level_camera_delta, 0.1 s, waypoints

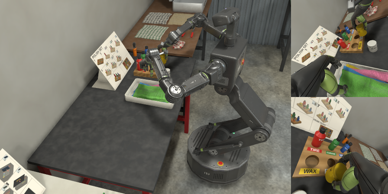R 64 1082 1887, 1 100 1, -69 0 72, 48, tips 14 13 124, 23 76 125, 6 76 125, -10 42 56, -22 42 51. L -41 1028 1593, -1 100 0, 45 1 -89, 61, tips 15 -9 124, 24 -85 125, 7 -85 125, -10 -40 66, -22 -39 59. Base. Camera 1206, -4 61 79, 100 6 0

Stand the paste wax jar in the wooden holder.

R446504464499498501486t502515498i499492499m500492498r501499501l501500500 L501500501501500500501t500500500i500500500m500500500r500500500l500500500 B500499500
